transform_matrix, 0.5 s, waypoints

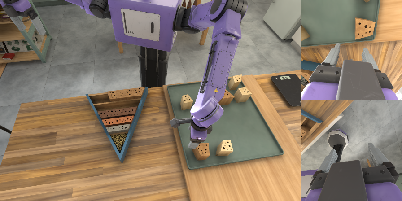R 388 -413 352, 0 0 -100, 0 -100 0, 94. L 576 367 140, 0 0 -100, 99 16 0, 66. Base. Camera 875 287 787, -53 -17 -83, -30 95 0
right matrix: 1.000 0.002 0.002 0.388 0.002 -1.000 0.001 -0.413 0.002 -0.001 -1.000 0.352; gripper: 0.094
left matrix: -0.160 0.987 -0.002 0.576 0.987 0.160 -0.004 0.367 -0.004 -0.003 -1.000 0.140; gripper: 0.066
base: 0.000 0.000 0.000

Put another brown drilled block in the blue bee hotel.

right matrix: 1.000 0.002 0.002 0.388 0.002 -1.000 0.000 -0.413 0.002 0.000 -1.000 0.352
left matrix: -0.338 0.941 0.001 0.595 0.941 0.338 0.003 0.427 0.003 0.002 -1.000 0.128
